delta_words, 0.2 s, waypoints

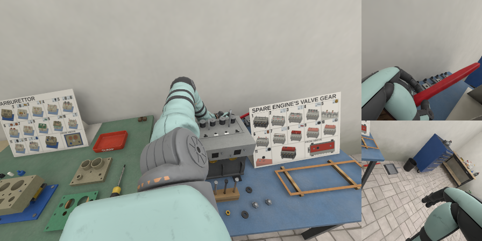R 443 291 -336, 0 100 0, 92 0 39, 81, tips 13 -10 103, 18 89 104, 3 90 105. L 248 552 599, 84 43 -33, -33 -6 -94, 4, tips 14 -27 90, 15 -49 90, 5 -38 52. Base. Head 80 39. Camera 1364, -9 64 76, 99 14 0

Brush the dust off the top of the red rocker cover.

R left 1 up 1 tipaway 0t500500500i500500500m500500500 L right 40 up 30 tipnear 2 cw 1 tipleft 1 close 4t503481489i504516490m500500500 B500500499 E497499
